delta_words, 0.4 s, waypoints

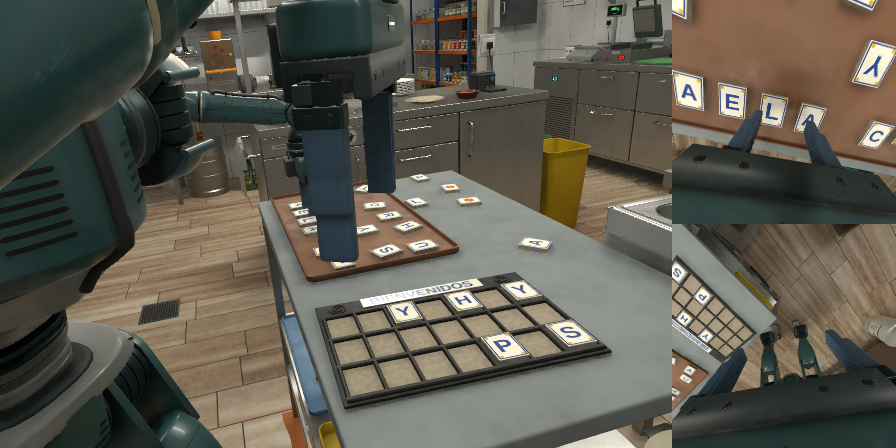R 8 102 302, 0 100 0, -28 0 -96, 110. L -94 352 1046, -1 100 -1, 28 -1 -96, 59. Base. Camera 404, -3 36 93, 100 9 0

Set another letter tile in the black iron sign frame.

R right 0 L left 7 down 8 away 17 tipaway 1 B500500500
